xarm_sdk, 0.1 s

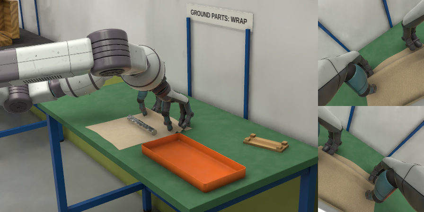R 916 -257 820, 0 0 -100, 99 -12 0, 34, tips 21 30 153, 29 85 154, 5 83 154. L 947 -60 820, 0 -1 -100, -99 14 0, 31, tips 21 -31 153, 29 -83 154, 6 -81 154. Base. Camera -252 -1573 1536, 60 73 -34, 76 -65 -4
right.set_servo_cartesian([915.7, -257.2, 820.3, -179.8, 0.2, 82.9])
right.set_gripper_position(242)
right.move_thumb(20.9, 29.8, 153.1)
right.move_index(29.5, 85.1, 154.1)
right.move_middle(5.4, 83.0, 154.0)
left.set_servo_cartesian([946.9, -59.9, 820.4, -179.8, -0.3, -98.0])
left.set_gripper_position(219)
left.move_thumb(21.2, -30.9, 152.9)
left.move_index(29.4, -83.1, 154.4)
left.move_middle(6.0, -80.7, 154.3)
base.move(0.0, 0.0, 0.0)

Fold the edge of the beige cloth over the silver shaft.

right.set_servo_cartesian([913.6, -257.6, 818.3, -179.8, 0.3, 82.8])
right.set_gripper_position(195)
right.move_thumb(21.4, 33.7, 153.1)
right.move_index(29.5, 82.2, 154.1)
right.move_middle(5.4, 79.0, 154.0)
left.set_servo_cartesian([945.1, -59.2, 819.4, -179.9, -0.3, -98.0])
left.set_gripper_position(167)
left.move_thumb(21.2, -34.4, 152.9)
left.move_index(29.4, -79.1, 154.4)
left.move_middle(6.0, -75.8, 154.3)
base.move(0.1, 0.0, 0.0)
